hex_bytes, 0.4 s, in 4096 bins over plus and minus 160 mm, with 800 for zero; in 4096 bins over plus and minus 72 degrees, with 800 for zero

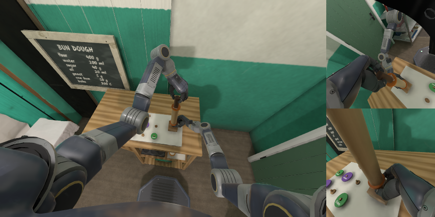R 81 766 414, -74 67 -3, -4 0 100, 10, tips 15 30 124, 15 66 125, 6 45 63, -10 42 56, -22 42 51. L 74 481 410, 0 100 0, -83 0 55, 21, tips 16 -29 124, 21 -64 125, 4 -65 125, -12 -58 122, -27 -61 109. Base. Head 8 54. Camera 840, 0 81 59, 100 0 0

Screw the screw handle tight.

802802804800800800FFF8008008008008008008008008008008008008008008008048097FF80380189FBC58018A582780E77D81D8027B280E8007D98008007D9800800800800800800
